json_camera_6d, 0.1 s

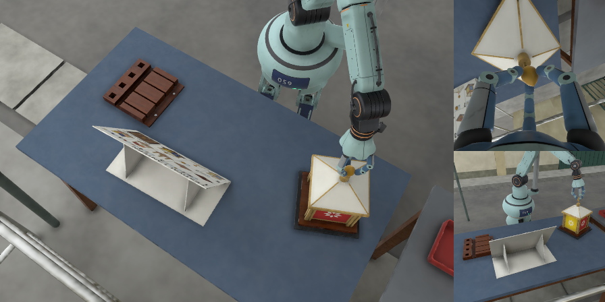R 355 50 1206, 3 65 76, 10 76 -65, 26, tips 0 -21 147, 18 11 148, -19 11 148. Base. Camera 1404, 0 -45 -89
{"arm": {"position": [0.355, 0.050, 1.206], "rotation": [0.995, -0.095, 0.042, 0.100, 0.757, -0.646], "gripper": 0.026, "thumb": [0.000, -0.021, 0.147], "index": [0.018, 0.011, 0.148], "middle": [-0.019, 0.011, 0.148]}, "base": [0.000, 0.000, 0.000]}

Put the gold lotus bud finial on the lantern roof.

{"arm": {"position": [0.355, 0.050, 1.211], "rotation": [0.995, -0.089, 0.053, 0.103, 0.756, -0.646], "gripper": 0.012, "thumb": [0.000, -0.016, 0.145], "index": [0.008, 0.007, 0.144], "middle": [-0.008, 0.006, 0.144]}, "base": [0.000, 0.000, 0.000]}
